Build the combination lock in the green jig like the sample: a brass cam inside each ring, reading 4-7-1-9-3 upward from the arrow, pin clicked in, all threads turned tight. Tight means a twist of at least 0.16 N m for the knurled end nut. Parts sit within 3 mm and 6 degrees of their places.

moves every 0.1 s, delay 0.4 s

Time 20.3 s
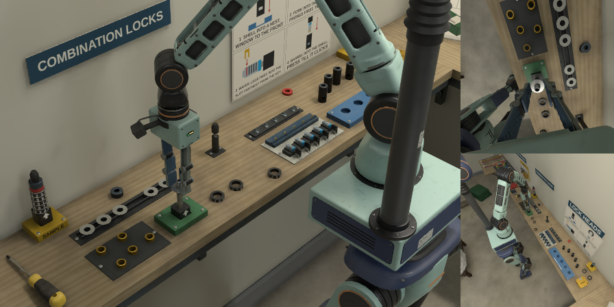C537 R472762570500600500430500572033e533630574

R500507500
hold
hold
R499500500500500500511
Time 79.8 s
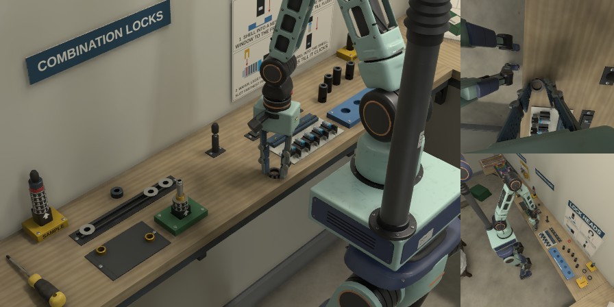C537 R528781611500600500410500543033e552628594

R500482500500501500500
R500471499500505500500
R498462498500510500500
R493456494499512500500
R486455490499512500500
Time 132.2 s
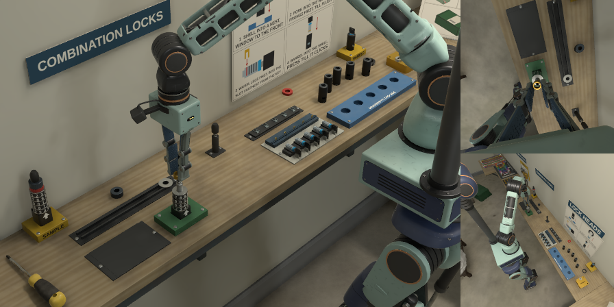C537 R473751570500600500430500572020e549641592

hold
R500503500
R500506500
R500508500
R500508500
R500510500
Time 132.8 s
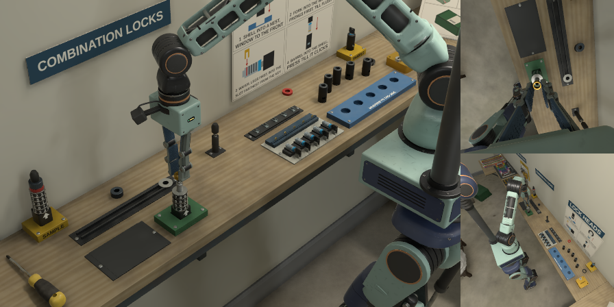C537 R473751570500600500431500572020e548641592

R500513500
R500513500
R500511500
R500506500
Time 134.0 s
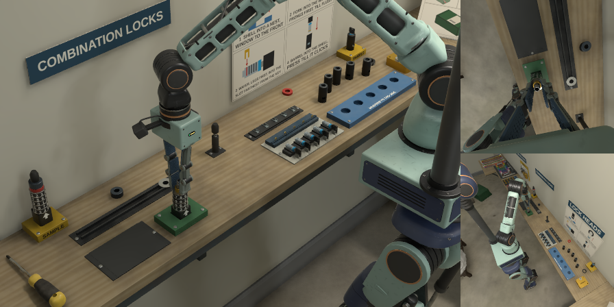C537 R473760570500600500431500572028e545644592

R500489500
R502478502500501500513
R510474512500504500500
R520479525500508500500
R527486536500510500500
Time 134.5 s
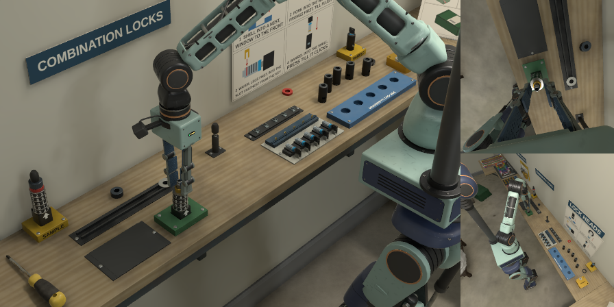C537 R473759570500600500431500572031e546643592

R532493542500511500500
R533498543500510499500
R534499545500510499500
R534500544500510499500
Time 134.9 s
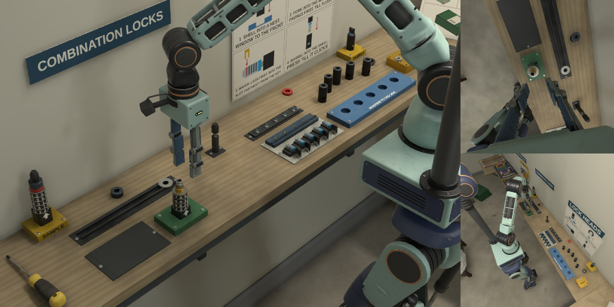C537 R481749580500600500438500579044e556635595

R534500543500511499500
R533500543500510499500
R533500544500510499500
R534500544500510500500
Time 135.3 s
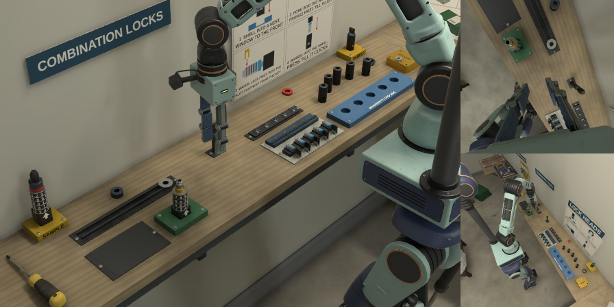C537 R496749599500600500451500587044e568627601

R533500543501510500500
R533500543501511499500
R533500544500511499500
R533500544500510499500
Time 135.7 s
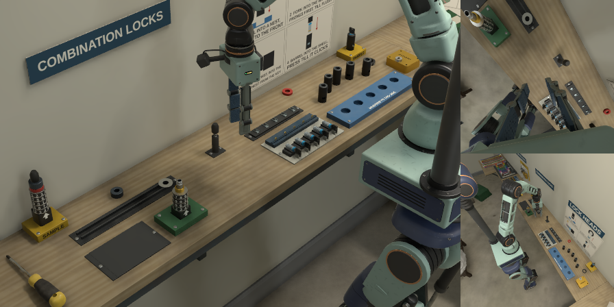C537 R510749618500600499465500594044e578623604

R533500544500510500500
R533500543501510500500
R533500543501510499500
R533500543500510499500
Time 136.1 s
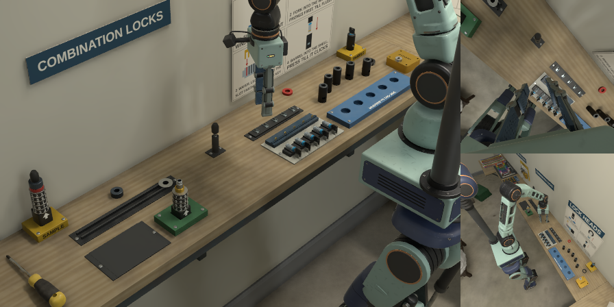C537 R525749637500600500481500598044e585621608

R533501544500511500500
R533500545501511500500
R532500543501510499500
R532500543500510499500
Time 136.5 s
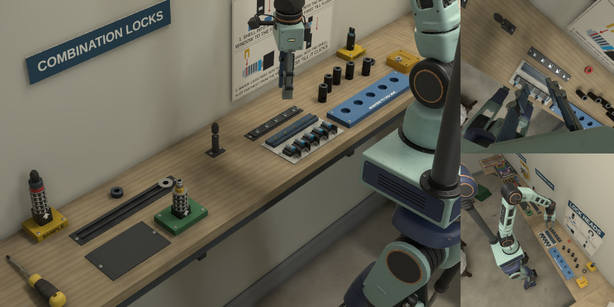C537 R540749656500600500496500600044e590621612

R533500543500510500500
R533500544501510500500
R533500544501510500500
R533500545500511500500
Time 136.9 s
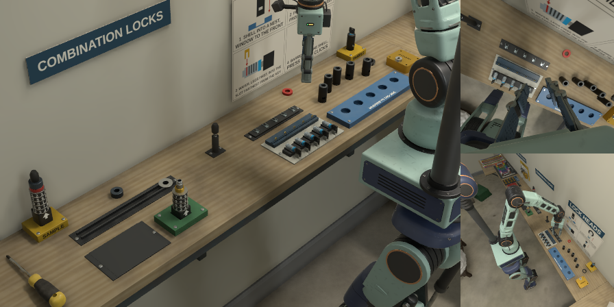C537 R555749675500600499512501599044e593622619

R533500544500511500500
R533500544501510499500
R533500544501510499500
R532500543501510500500
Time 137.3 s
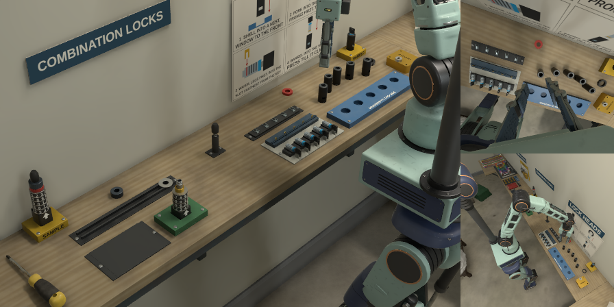C537 R570749694500600499527501596044e596626628

R533500544501510500500
R533501544501510500500
R534503545501511500500
R533508543500511500500
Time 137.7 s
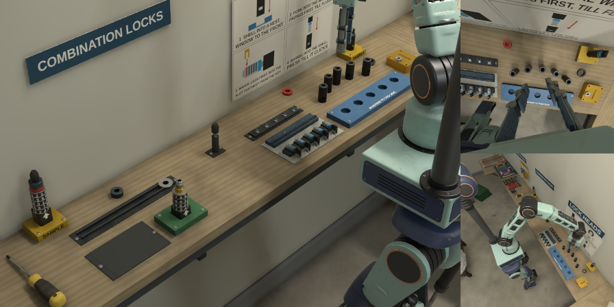C537 R585749713500600499542500591044e599633639

R531513541500510500500
R525520534501510500500
R517523524501510499500
R509520513501510499500
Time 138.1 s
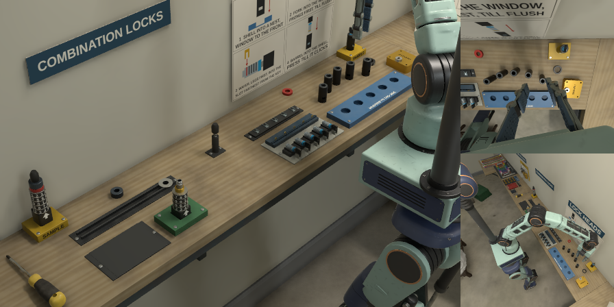C537 R600750732500600499555501583044e604644652

R503515505501510500500
R501508501502507500500
R500504500
hold
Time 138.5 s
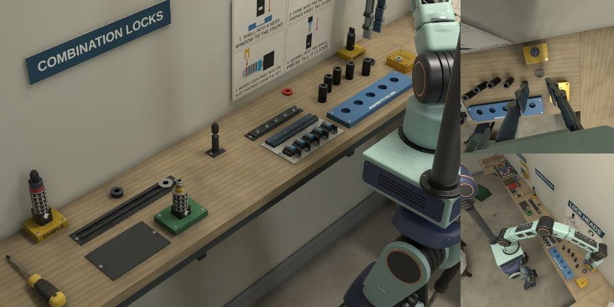C537 R608759743500600499567501574044e607656661

R500500500500500500500
R500500500
hold
hold
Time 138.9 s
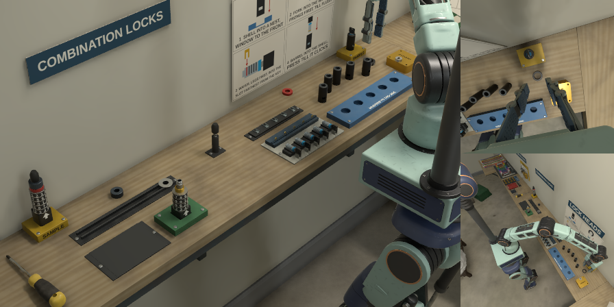C537 R608761743500600500572500570044e606657662

R500515500
R500530501
R500537501
R500534501
R500526500
R500518500
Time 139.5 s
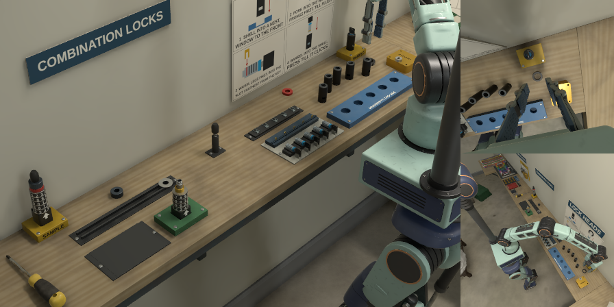C537 R608766743500600500572500570044e606660663

R500510500
R500504500
hold
R500500500500500500485
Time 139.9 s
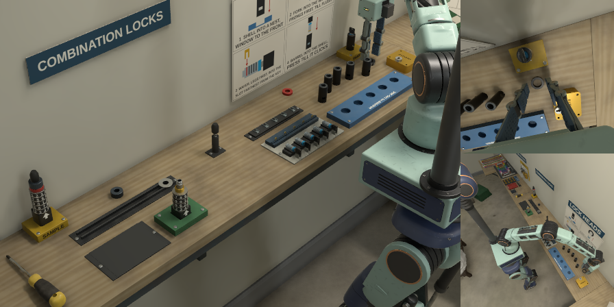C537 R608779743500600500572500570044e606666667

hold
hold
hold
hold
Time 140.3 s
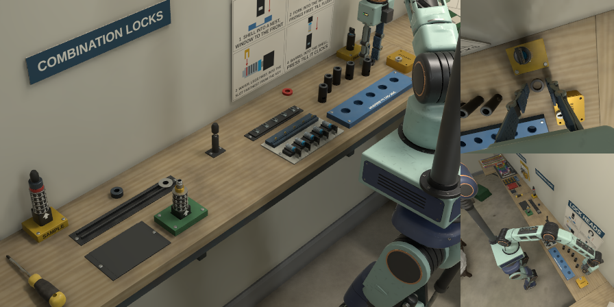C537 R608781743500600500572500570044e606666667

hold
R500492500
R500483500
R500471499
R499461498500499500500
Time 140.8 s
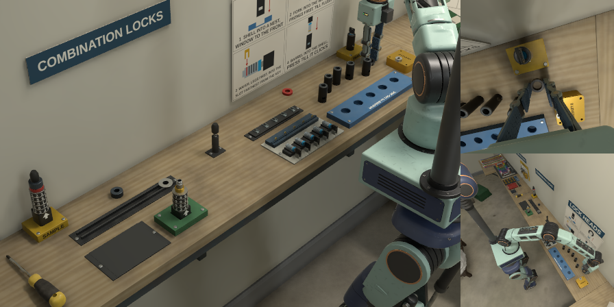C537 R608781743500600500572500570032e606666667

R496453495500494500500
R493453490499488500500
R488455483499483500500
R482461475499481500500
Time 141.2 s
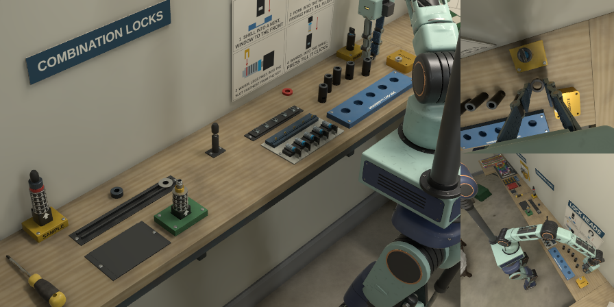C537 R608772743500600500572500570032e606660663

R477470468500481500500
R472479463499481500500
R472489461499481499500
R470495460499481500500
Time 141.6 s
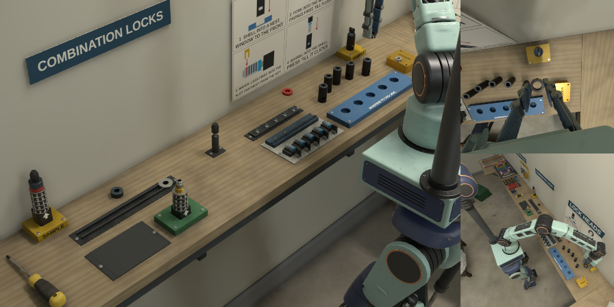C537 R604752738500600501557500582032e606646654

R470499459499481500500
R470500459499481500500
R470500459499481500500
R470500459499481500500
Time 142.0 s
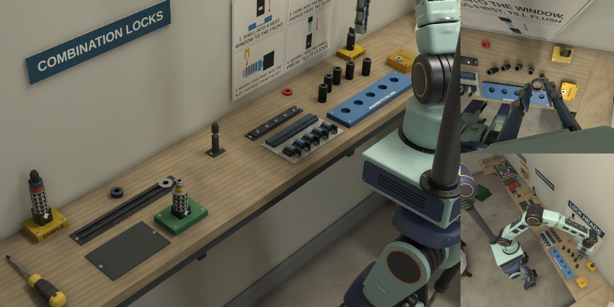C537 R592744722501600501531499595032e603634641

R470500459499481500500
R470500460499481500500
R470500459499481501500
R470500458500481501500
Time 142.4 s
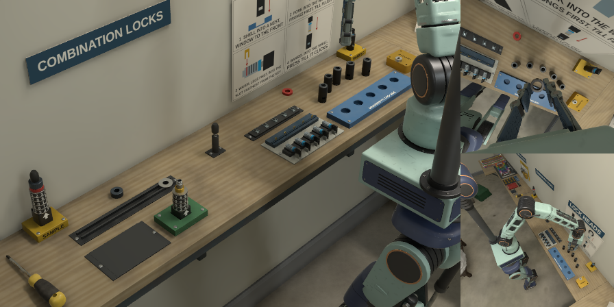C537 R578744704501600500502500600032e601627630

R471500459500481500500
R470500460499481500500
R470500460499481500500
R470500460499481500500
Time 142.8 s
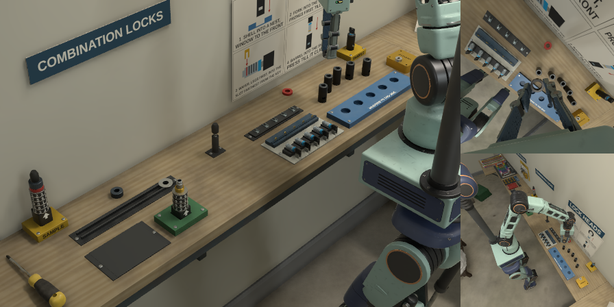C537 R565744686500600500474500596032e599622621

R470500459500481500500
R470500460500481500500
R470499460499481501500
R471500460499481500500
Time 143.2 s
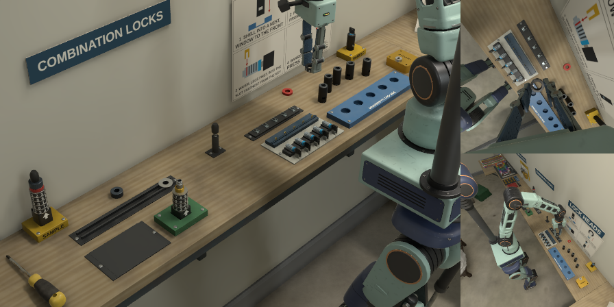C537 R551744668500600500447500585032e597620614

R470500460499481500500
R469500459499481500500
R470500460499482501500
R470500459500481501500
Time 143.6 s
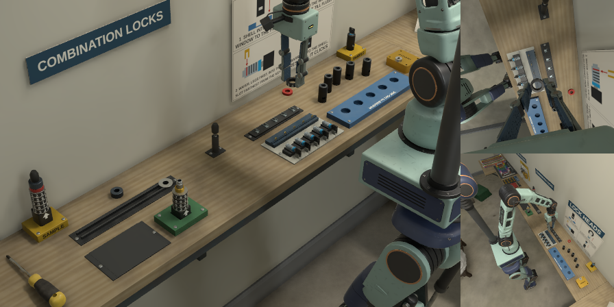C537 R538744651500600501425500566032e594619610

R470500460500481500500
R469500460499481500500
R469500460499481501500
R470500459500481501500
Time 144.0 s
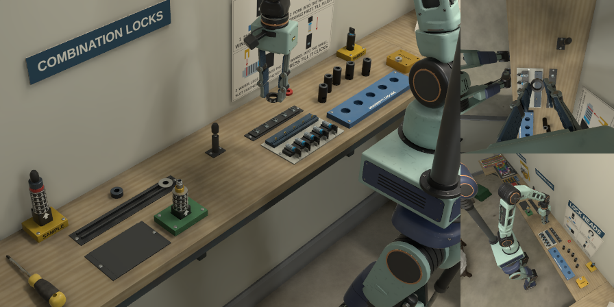C537 R524744633500600500409500542032e589620608

R470500459500481500500
R469500460499481500500
R469500459499481501500
R470500459500481501500
